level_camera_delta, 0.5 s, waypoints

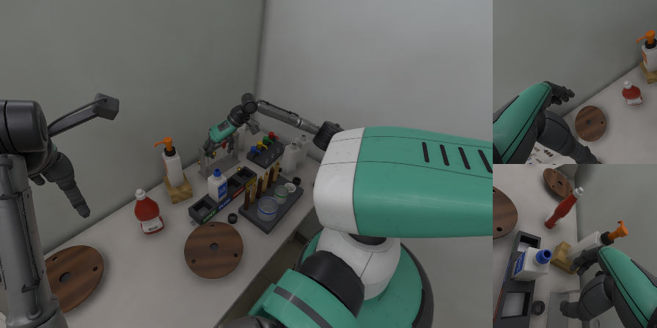R -61 574 659, -2 99 12, -92 2 -38, 52, tips 15 13 124, 24 80 125, 6 81 125, -10 40 66, -22 39 59. L -288 328 254, 1 100 1, 74 0 -67, 96, tips 15 12 123, 21 -106 124, 4 -106 125, -13 -107 122, -28 -104 102. Base. Camera 800, 5 69 72, 100 -7 0

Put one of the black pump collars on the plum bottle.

R504570547508452499500t500500500i500500500m500500500r500500499l500500500 L500500500 B500500500
